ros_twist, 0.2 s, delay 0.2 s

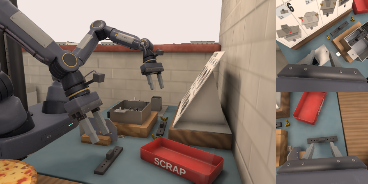R 456 -191 918, 47 0 -88, -1 -100 0, 54. L 526 297 982, 35 -29 -89, -65 -76 0, 50. Camera 719 -690 1154, -28 94 -20, 96 29 1

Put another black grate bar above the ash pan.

right_twist: {linear: {x: 0.057, y: -0.002, z: -0.101}, angular: {x: 0.00, y: 0.00, z: 0.02}}
right_gripper: {position: 0.054}
left_twist: {linear: {x: 0.000, y: 0.000, z: 0.000}, angular: {x: 0.00, y: 0.00, z: 0.00}}
left_gripper: {position: 0.050}
